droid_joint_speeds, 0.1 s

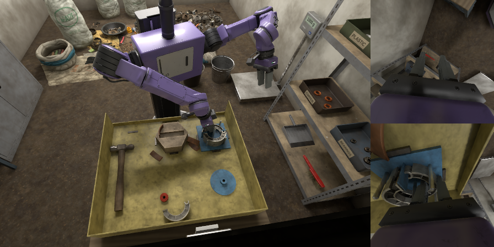R joints 134 15 46 105 -30 -43 -6, 473 22 34, 10 36 -93, -95 30 1, 25. L joints 152 72 56 124 64 106 -79, 457 296 187, 42 5 -91, -91 6 -42, 35. Torso joints 648. Base. Camera 835 -302 756, -50 25 -83, 45 89 0

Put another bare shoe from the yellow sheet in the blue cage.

[0.01, 0.00, 0.00, 0.03, -0.02, 0.04, 0.00, 0.57, 0.00, 0.00, 0.00, 0.00, 0.00, 0.00, 0.00, 0.62, 0.000, 0.000, 0.000, 0.00]
